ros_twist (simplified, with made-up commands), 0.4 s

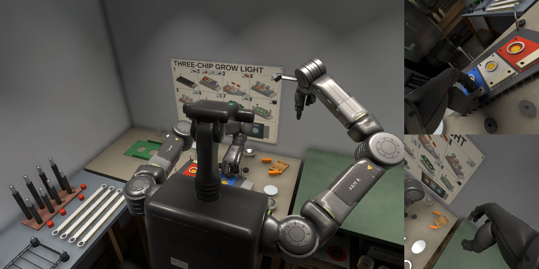R 574 -160 374, 0 0 -100, 100 9 -1, 52, tips 15 12 124, 24 77 125, 6 81 125, -10 41 66, -22 38 60. L 512 103 53, -4 0 -100, 99 -16 -4, 21, tips 14 -28 124, 24 -64 125, 6 -64 125, -10 -42 57, -22 -41 51. Base. Camera -407 -222 896, 76 37 -54, 39 -92 -7

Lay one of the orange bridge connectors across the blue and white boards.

right_twist: {linear: {x: 0.023, y: 0.049, z: -0.188}, angular: {x: 0.00, y: -0.01, z: 0.20}}
right_gripper: {position: 0.031}
right_thumb: {thumb_x: 0.000, thumb_y: 0.013, thumb_z: 0.000}
right_index: {index_x: 0.000, index_y: -0.012, index_z: 0.000}
right_middle: {middle_x: 0.000, middle_y: -0.021, middle_z: 0.000}
right_ring: {ring_x: 0.000, ring_y: 0.000, ring_z: 0.000}
right_little: {little_x: 0.000, little_y: 0.000, little_z: 0.000}
left_twist: {linear: {x: 0.017, y: 0.047, z: 0.058}, angular: {x: 0.02, y: -0.01, z: 0.51}}
left_gripper: {position: 0.029}
left_thumb: {thumb_x: 0.002, thumb_y: -0.003, thumb_z: 0.000}
left_index: {index_x: 0.000, index_y: 0.000, index_z: 0.000}
left_middle: {middle_x: 0.000, middle_y: 0.000, middle_z: 0.000}
left_ring: {ring_x: 0.000, ring_y: 0.004, ring_z: 0.011}
left_little: {little_x: 0.002, little_y: 0.002, little_z: 0.006}
cmd_vel: {linear: {x: 0.000, y: 0.000}, angular: {z: 0.000}}
